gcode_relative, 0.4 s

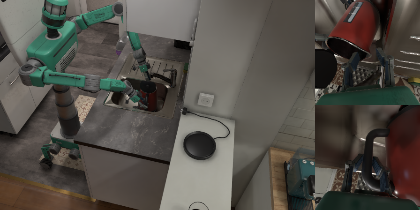R 657 38 -29, 70 7 -71, -11 99 0, 24. L 621 231 44, 45 -26 -85, -11 93 -34, 45. Base. Camera 1034 -1369 1480, -14 68 -72, 97 26 5

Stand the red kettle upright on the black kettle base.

T1 G91 G1 X0.0 Y0.4 Z0.0 A0.0 B0.0 C0.0 S0.8
T2 G91 G1 X16.2 Y-9.1 Z-28.2
